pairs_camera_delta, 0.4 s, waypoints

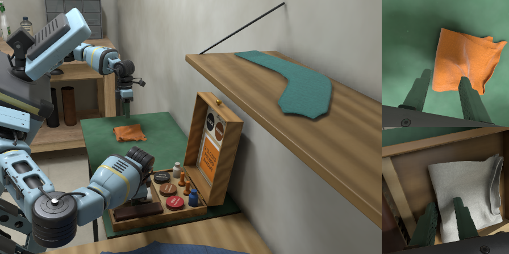R -190 236 1240, -19 65 73, -30 -75 59, 25. L -292 -59 1695, -1 94 35, 35 33 -87, 40. Base. Camera 799, 6 -89 -44

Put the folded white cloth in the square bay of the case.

R: position x=+2 y=-2 z=-7 rotation rx=-1.2 ry=+0.2 rz=-0.4 grip=+1 | L: position x=+0 y=+1 z=+0 grip=+6 | base forward=+0 left=+0 turn_left=+0.0
